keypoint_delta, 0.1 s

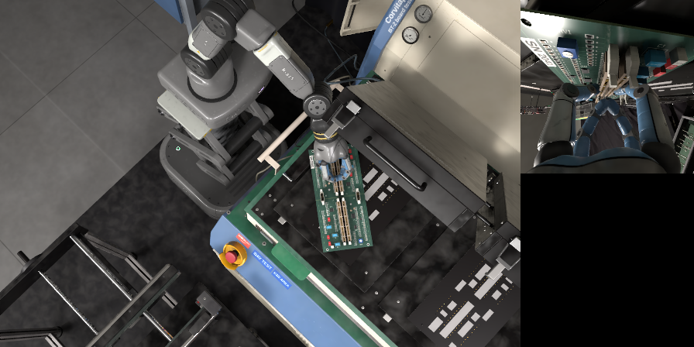R 196 1212 339, 29 76 -58, 75 -56 -35, 14, tips 0 -21 122, 21 0 122, 0 6 115, -5 0 115. Camera 1658, 0 96 28, 100 0 0

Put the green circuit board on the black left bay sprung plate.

R500497499510494496489509506t500522488i469498479m500487491r512500492
